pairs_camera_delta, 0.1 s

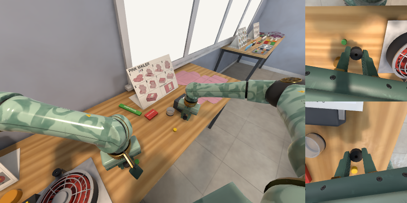R 200 98 673, -1 73 68, 86 35 -38, 26. L -97 229 405, 0 74 67, -88 32 -36, 26. Base. Camera 1384, 0 -74 -67

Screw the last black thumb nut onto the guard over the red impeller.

R: position x=-6 y=-25 z=-35 rotation rx=-0.5 ry=-10.1 rz=-9.3 grip=-26 | L: position x=+0 y=+0 z=+0 grip=-10 | base forward=+0 left=+0 turn_left=+0.0
